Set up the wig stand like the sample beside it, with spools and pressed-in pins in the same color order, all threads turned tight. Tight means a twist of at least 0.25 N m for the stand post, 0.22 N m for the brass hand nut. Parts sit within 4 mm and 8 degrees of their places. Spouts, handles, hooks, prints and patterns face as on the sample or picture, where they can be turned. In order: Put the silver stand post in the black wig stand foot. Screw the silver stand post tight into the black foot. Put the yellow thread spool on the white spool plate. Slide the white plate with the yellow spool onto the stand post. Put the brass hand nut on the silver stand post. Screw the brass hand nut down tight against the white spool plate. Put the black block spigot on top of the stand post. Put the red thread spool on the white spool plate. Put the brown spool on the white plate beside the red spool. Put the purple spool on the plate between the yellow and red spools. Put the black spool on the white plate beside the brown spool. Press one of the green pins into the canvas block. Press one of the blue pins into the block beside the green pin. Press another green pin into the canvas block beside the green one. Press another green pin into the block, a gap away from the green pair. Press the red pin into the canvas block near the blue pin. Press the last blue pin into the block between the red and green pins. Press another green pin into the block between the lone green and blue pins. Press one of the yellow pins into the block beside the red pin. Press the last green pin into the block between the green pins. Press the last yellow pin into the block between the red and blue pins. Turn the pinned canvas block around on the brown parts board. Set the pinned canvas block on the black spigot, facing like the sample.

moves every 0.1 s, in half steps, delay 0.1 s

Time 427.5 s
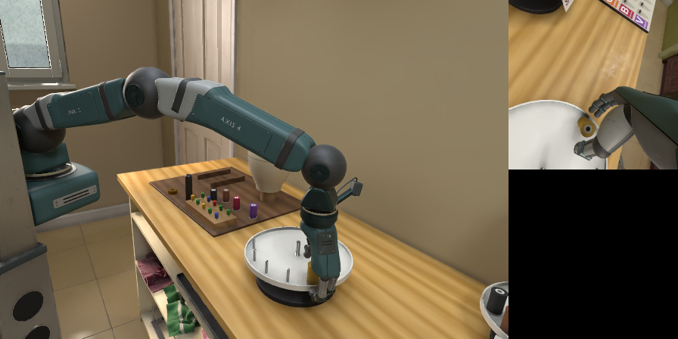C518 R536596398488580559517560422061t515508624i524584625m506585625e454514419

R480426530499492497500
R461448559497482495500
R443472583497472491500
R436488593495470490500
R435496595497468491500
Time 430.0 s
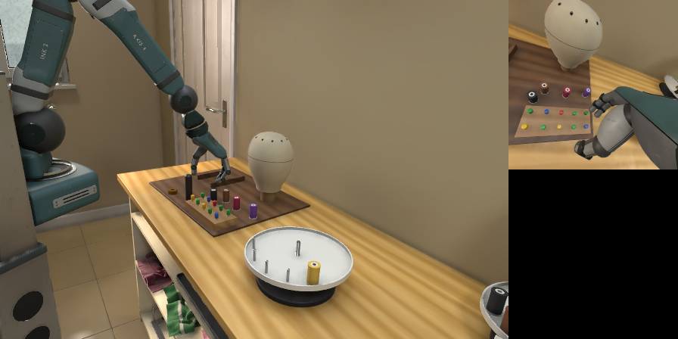C518 R470581493474596512596526509059t515510624i524584625m506584625e401459458

R448500574501464490500
R450500574501466490500
R448500574501466490500
R447500576500464492500
R447500576500464492500
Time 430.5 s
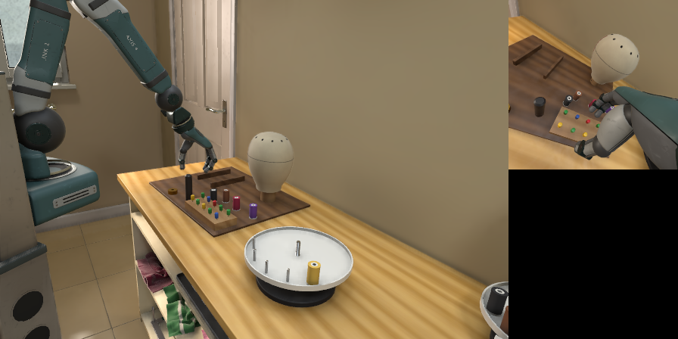C518 R458580510480598504591517539059t515510624i524584625m506584625e396458461

R447500576501464490500
R448500574503466490500
R445500575503466490500
R447500569503468490500
R464500548502478494500
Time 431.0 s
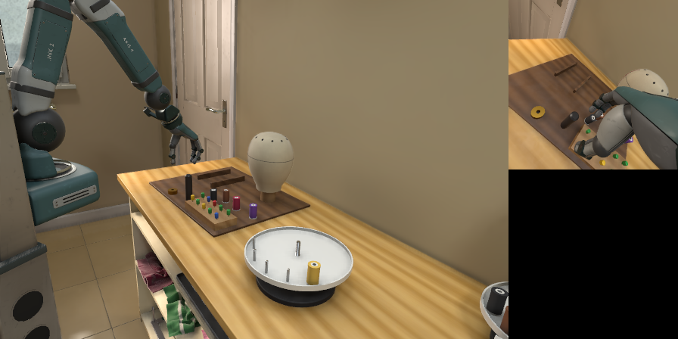C518 R446580528488599499575509565059t515510624i524584625m506584625e394458465

hold
hold
hold
hold
hold
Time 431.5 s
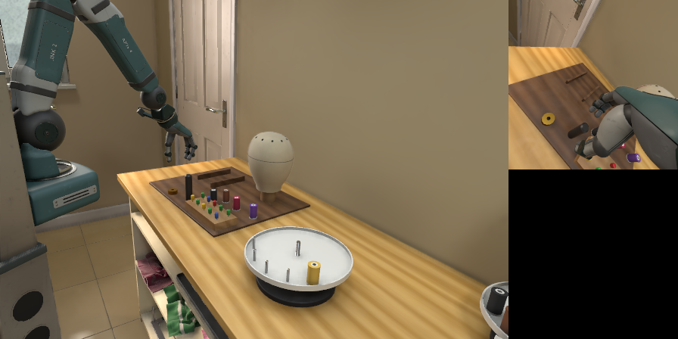C518 R441580534491600499569507572059t515510624i524584625m506584625e393459467

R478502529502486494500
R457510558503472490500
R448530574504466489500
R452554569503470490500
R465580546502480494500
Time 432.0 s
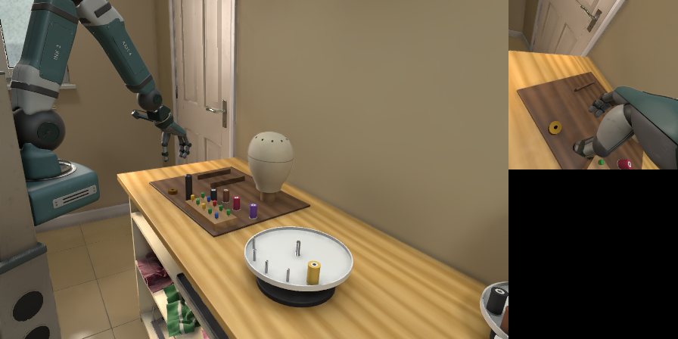C518 R435583543497600499557502582059t515510624i524584625m506584625e394460473

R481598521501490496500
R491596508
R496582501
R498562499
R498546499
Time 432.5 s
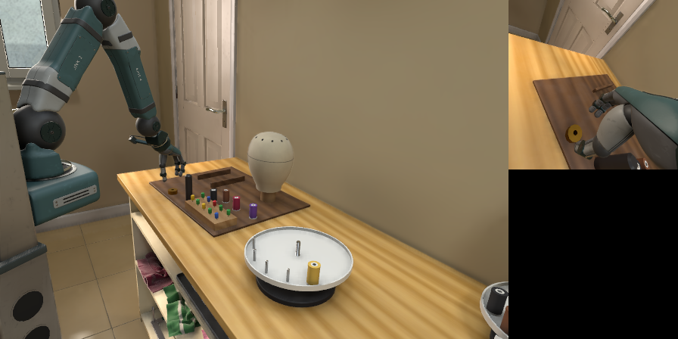C518 R431605549500600499549500587059t515510624i524584625m506584625e402471492

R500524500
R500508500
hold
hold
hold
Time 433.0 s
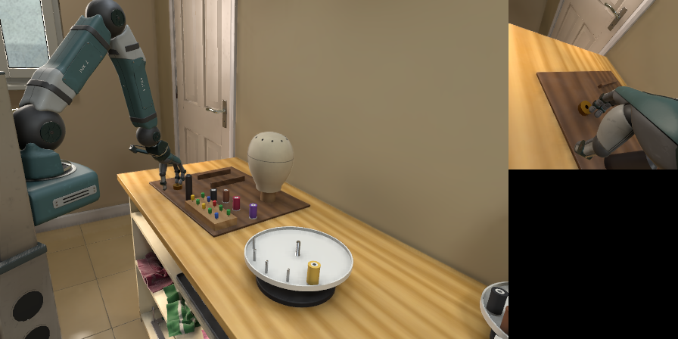C518 R430611549500600500549500587059t515510624i524584625m506584625e405475496

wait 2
R502488513500500500500t500501500i500499500m500499500
R505478531500498500500
R509482551500496500500
R511496560500496500500
R508512549500496500500
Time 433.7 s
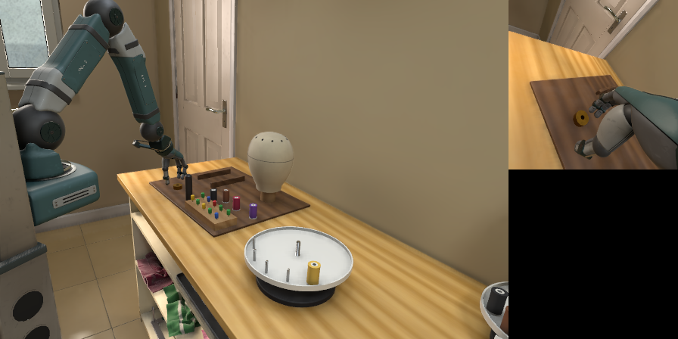C518 R432608557500600500547500588058t515511624i524583625m506583625e404475496

R504520528
R501516511
hold
hold
hold
hold
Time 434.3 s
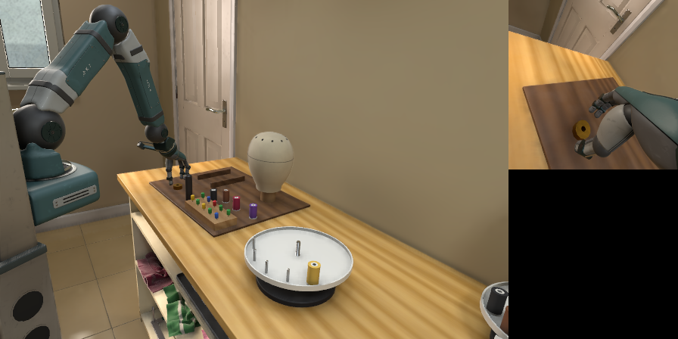C518 R433611562500600500546500589058t515511624i524583625m506583625e405479501

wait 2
R500514500t500505500i500495500m500495500
R500528500
R500534500t500505500i500495500m500495500
R500528500t500504500i500495500m500495500
R500516500t500504500i500495500m500495500
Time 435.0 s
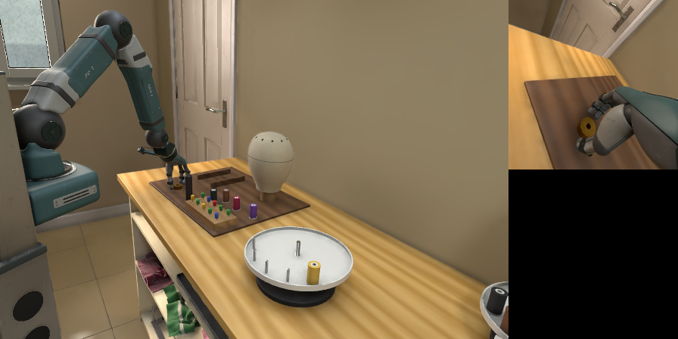C518 R433616562500600500546500589048t515515624i524578625m506578625e407482503

Rt500504500i500495500m500495500
Rt500504500i500495500m500495500
Rt500504500i500495500m500495500
Rt500504500i500494500m500495500
Rt500504500i500494500m500495500
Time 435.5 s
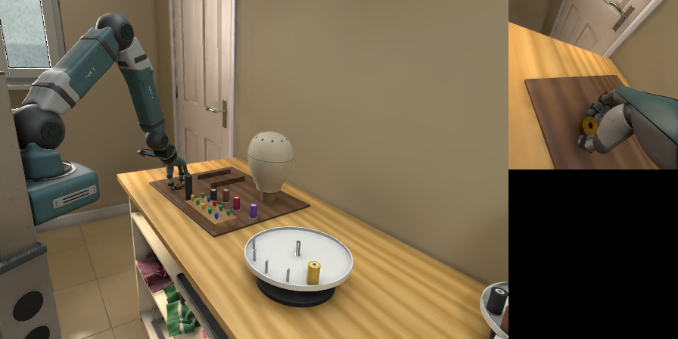C518 R433617562500600500546500589036t515520624i524572626m506570625e407483505

Rt500504500i500494500m500495500
Rt500501500i500494500m501500500
Rt500499500i499493500m500501500
Ri499493500
Rt500505499i499496499m500497499
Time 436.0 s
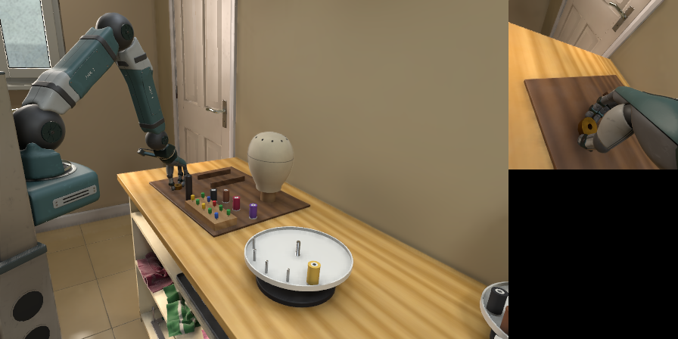C518 R433617562500600501546499589032t515520625i524566626m506569626e407483505

Rt501514498i499494498m500493498
Rt502521495i499492497m500490497
Rt502521495i498490497
R501500498t502521495i498488497m499490497
R503484497t501520495
R511466493500502500500
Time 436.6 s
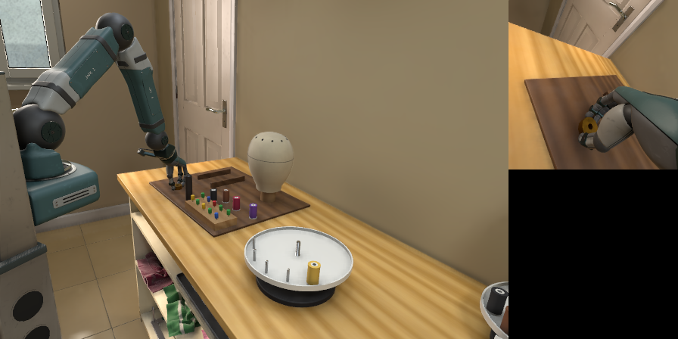C518 R433617562500600500546500589027t516524624i524565626m507567625e407483505

R528444484500508500500t500514497i499492498m500493498
R544432474500512500500
R561426464500516500500t501516496i499491497m500492497
R572426457500518500500t501519495i499490497m500491496
R578430451498520499500t501521494m500490496
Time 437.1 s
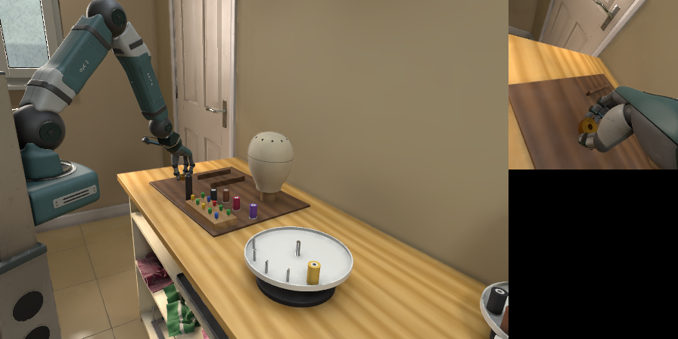C518 R441603557500600501553499585028t515523624i524565626m506566626e406474494

R580434445498522499500
R580440439500522500500i498490497
R578448430500524500500
R577458421500524500500
R575466414498524499500
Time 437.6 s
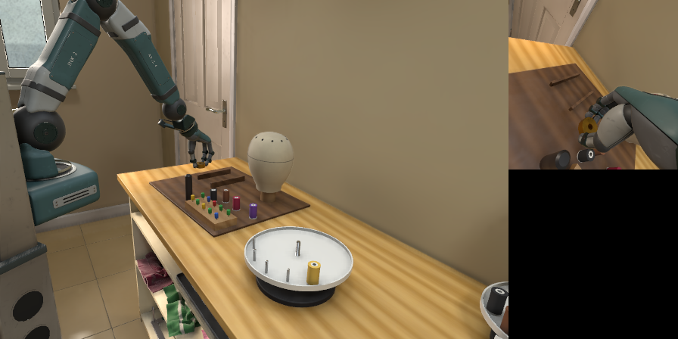C518 R460587543500600500568500573027t515524624i525565626m507566625e406466479

R572472409498526499500
R571476405500526500500
R571478405500526500500
R572478403498526499500
R572480403498526499500
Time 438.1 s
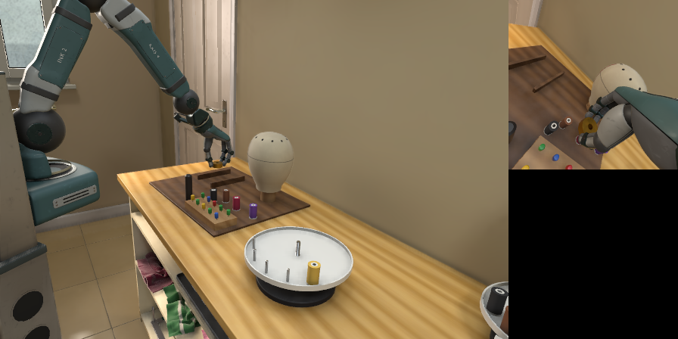C518 R478580521500600500583500556027t515524624i524565626m507566625e407463468

R570482402498526499500
R567486399501526498500
R565490399501526498500
R564494396498526499500
R562498396498524499500
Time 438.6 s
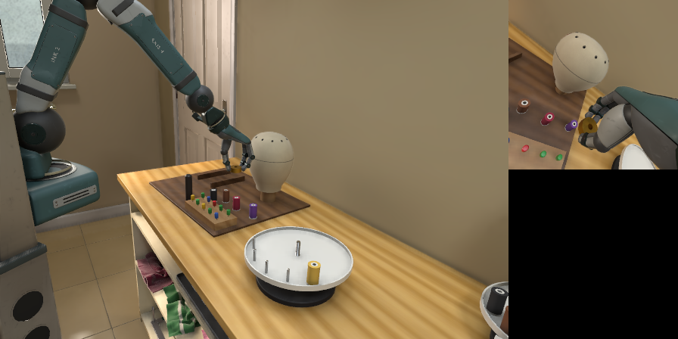C518 R494576497500600501594500535027t515524624i524565626m507566625e409462460

R558502392498524499500
R556504392498524499500
R555506391500524500500
R556506392501524498500
R556506392499524497500
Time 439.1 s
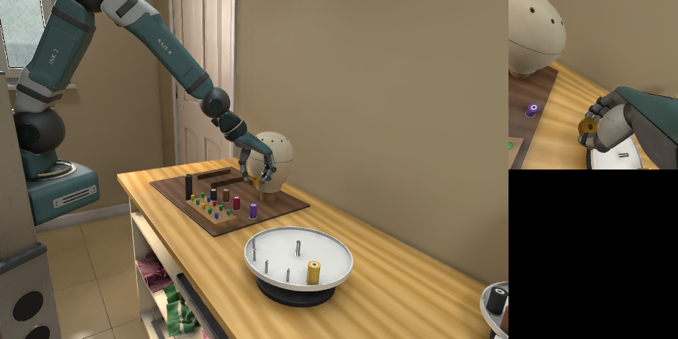C518 R509576471499600500599501514027t515524624i524565626m507566625e416464454

R554506393498522499500
R554506393498520499500
R554506393498520499500
R553508395500520500500
R552510399500518500500
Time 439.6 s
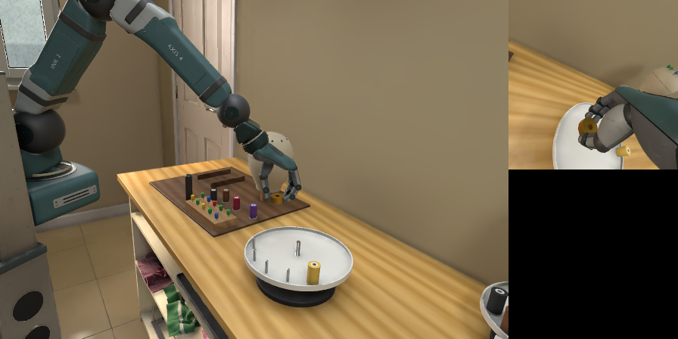C518 R522577445500600500600500495027t515524624i524565626m507566625e425469446

R544516411498514499500
R535520427499512497500
R520528454
R509530478
R502522492
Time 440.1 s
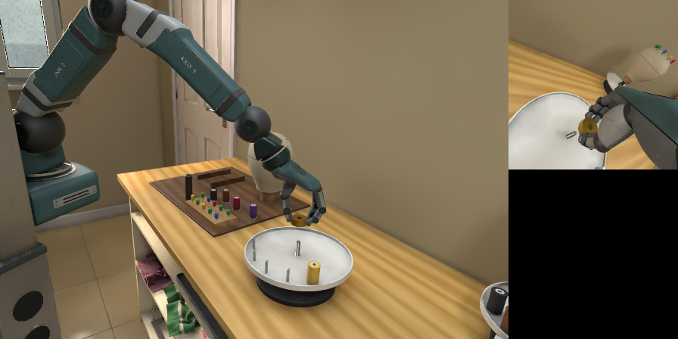C518 R533582425500600500598500483027t515524624i524565626m507566625e434477439

hold
R498500499500500500500
hold
hold
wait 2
R501516504
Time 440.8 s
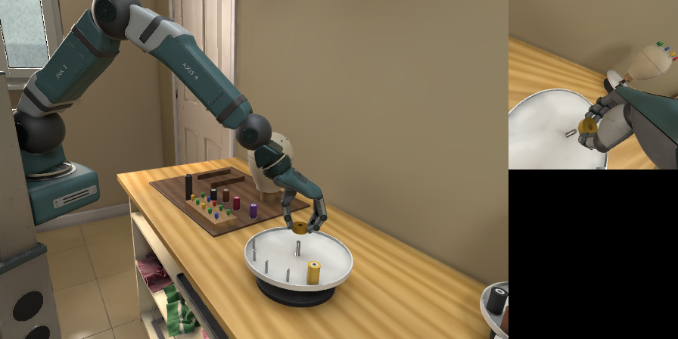C518 R533585424500600500598500483027t515524624i524565626m507566625e435478438

R501532509
R500538508
R501528504
R499516502500500500500
R499506502
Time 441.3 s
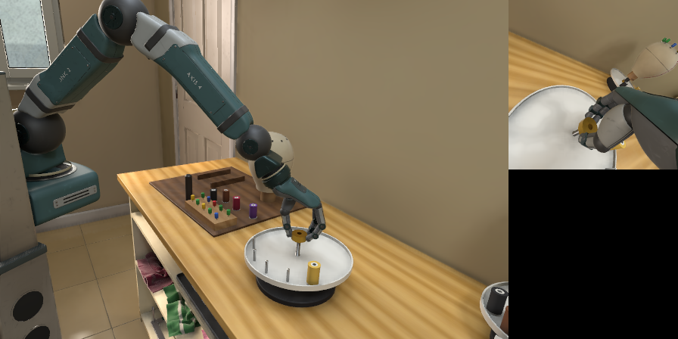C518 R533591425500600500599500483027t515524624i524565626m507566625e438481438

hold
hold
hold
R500502500
R500508500
R500512500
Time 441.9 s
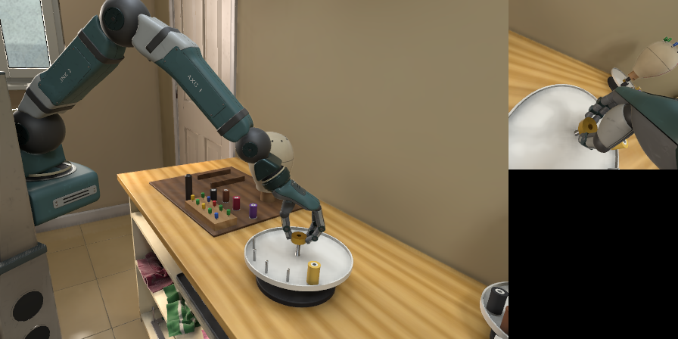C518 R533592426500600500599500483027t515524624i524565626m507566625e439482438

R500512500
R500512500
R500512500
R500510500
R500510500
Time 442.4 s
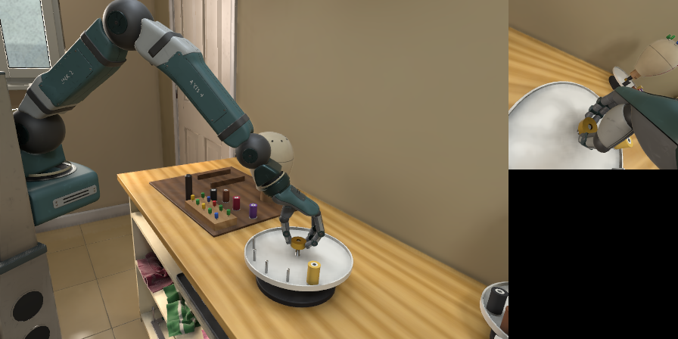C518 R533596426500600500599500483027t515524624i524565626m507566625e440483438

R500510500
R500512500
R500512500
R498512499
R500510500
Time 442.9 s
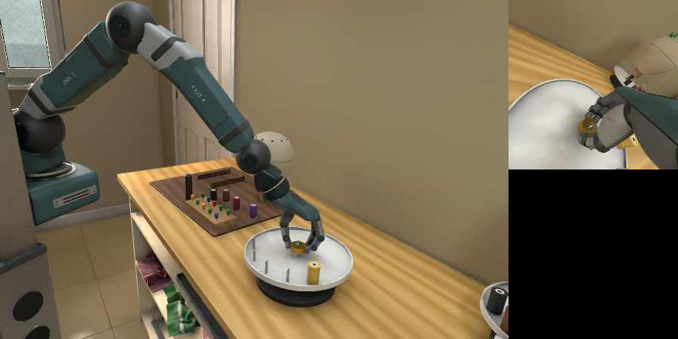C518 R533599426500600500599500483027t515524624i524565626m507566625e442485438

R500510500
R500508500
hold
hold
R500500500
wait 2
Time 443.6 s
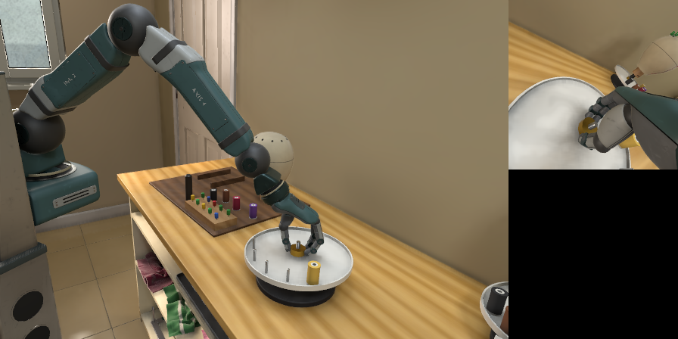C518 R533600426500600500599500483027t515523624i524564626m507566625e443486437

hold
R500500500
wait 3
R500502500t500517496i498492498m499491497
R501504498t500507499i499497499m500496499
Rt500499500i500501500m500501500
Rt500497500i500503500m500503500
R501504498499500497500t500496500i500505500m500505500
R503502499t500491500i500515500m500512500
R503498499499500497500t500490499i500512499m500510500
R503496499499500497500t500497500i500508500
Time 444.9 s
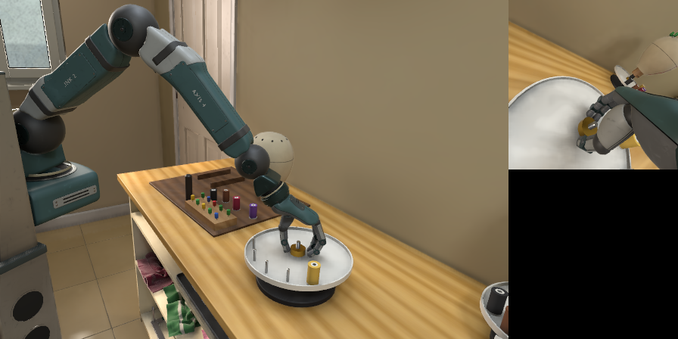C518 R534601425501600500599499483044t515516625i524575626m506575625e443486437

R503498497499500496500i500501500m500502500
R506498500t500503500
R512500514501498498500
R521500527501496498500
R530500526500494500500t500502500
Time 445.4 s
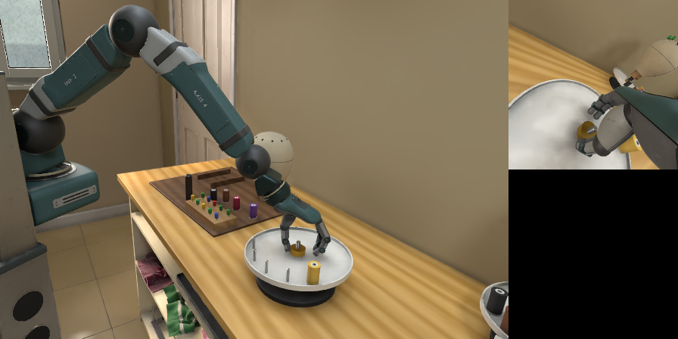C518 R536601427504600499599496484050t515513624i524578626m506579625e443486438

R537498516
R540500500t500505500
R536500484501502498500t499506500
R527500468501504498500t497507500
R514500460500506500500t495505500
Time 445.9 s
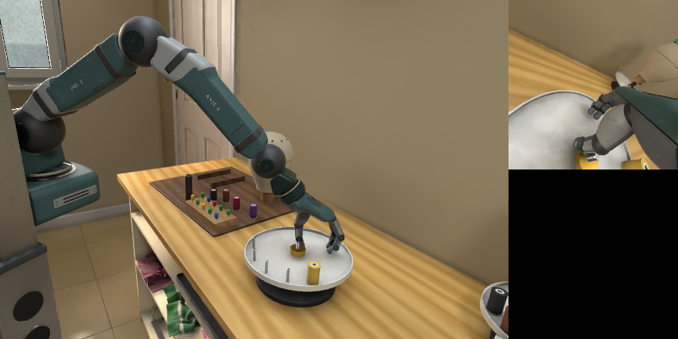C518 R544600428504600500599496485048t520515625i524578626m506579625e447491439

R498500460500506500500t494502500
R482502463500506500500t494499500
R469502472498504499500t494496500
R461502484500502500500t496493500
R458502502t498491500
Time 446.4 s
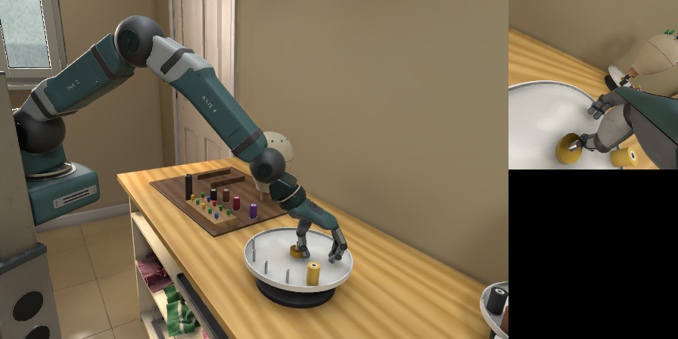C518 R542600419504600499598496480040t512523624i524578626m506579625e446491435

R460502515t501491500
R472502529500496500500t503491501
R484502537500494500500t505494501
R500500540500492500500t506497501
R515500538500492500500t506500500
